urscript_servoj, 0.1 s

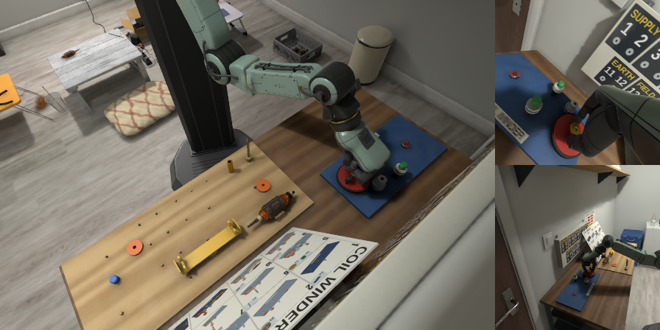R joints -34 23 91 -1 -76 2, 608 369 63, 0 0 -100, 85 53 0, 13, tips 19 34 149, 21 78 150, 8 54 84, -13 50 74. Torso joints 697. Base. Camera 902 35 673, -54 9 -84, 23 97 -5
servoj([-0.5852, 0.3961, 1.5839, -0.0177, -1.3330, 0.0267])
rq_move(226)
set_thumb([0.019, 0.034, 0.149])
set_index([0.021, 0.078, 0.150])
set_middle([0.008, 0.054, 0.084])
set_ring([-0.013, 0.050, 0.074])
set_torso([0.697])
set_base([0.000, 0.000, 0.0000])

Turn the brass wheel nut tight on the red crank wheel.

servoj([-0.5861, 0.3966, 1.5833, -0.0194, -1.3337, 0.0280])
rq_move(216)
set_thumb([0.016, 0.031, 0.149])
set_index([0.024, 0.081, 0.150])
set_middle([0.008, 0.054, 0.083])
set_ring([-0.013, 0.050, 0.075])
